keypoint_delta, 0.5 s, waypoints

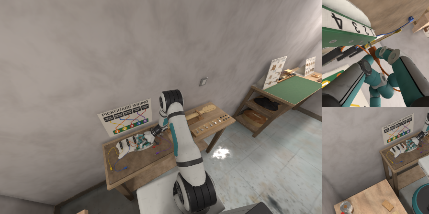R -179 827 450, -77 52 -38, -43 -85 -29, 38, tips 0 28 100, 11 -1 149, 16 21 108, -16 22 108, -11 -2 149. Base. Camera 1742, 0 67 75, 100 0 0

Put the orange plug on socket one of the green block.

R501506500498496498501503501i486501493m500500500r500500500l513501493 B500500500
